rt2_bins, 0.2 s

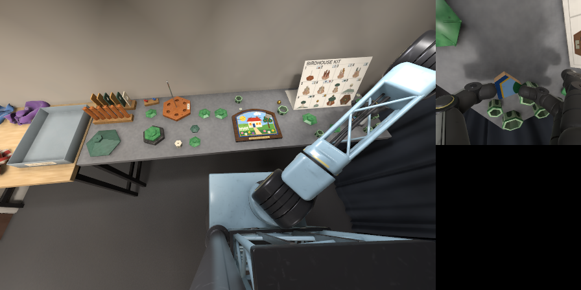R 553 -714 44, 8 -21 -97, 87 -47 17, 37, tips 0 -32 158, 30 103 173, 0 28 160, -30 100 173. Base. Head -2 63. Camera 3 201 804, 45 -1 -89, -3 -100 0

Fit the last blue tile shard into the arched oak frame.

0 128 129 136 128 128 132 219 128 128 128 128 128 128 128 128 128 128 128 128 128 128 128 128 128
